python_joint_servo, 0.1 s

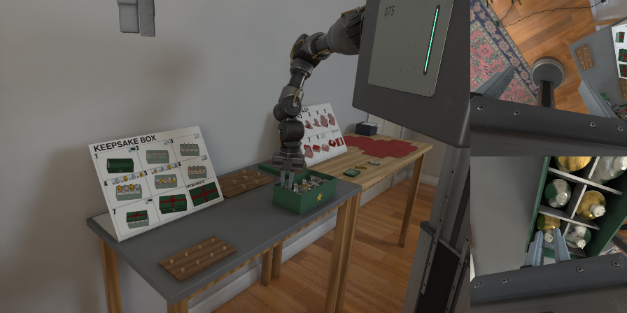R joints 48 84 -113 116 -28 -28 37, 188 -501 75, 0 0 -100, -94 35 0, 16. L joints 129 6 -116 72 -84 43 150, 569 119 574, 1 0 -100, 0 -100 0, 110. Torso joints 879. Base. Camera 484 586 546, -9 -95 -31, -100 9 3
right.servo_j([0.831, 1.460, -1.978, 2.028, -0.483, -0.487, 0.643])
right.gripper.move(0.016)
left.servo_j([2.256, 0.105, -2.016, 1.263, -1.468, 0.746, 2.610])
left.gripper.move(0.110)
torso.move(0.879)
base.move(0.000, 0.000, 0.000)

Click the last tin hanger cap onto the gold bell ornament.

right.servo_j([0.831, 1.460, -1.978, 2.030, -0.484, -0.489, 0.643])
right.gripper.move(0.000)
left.servo_j([2.256, 0.106, -2.015, 1.265, -1.468, 0.745, 2.612])
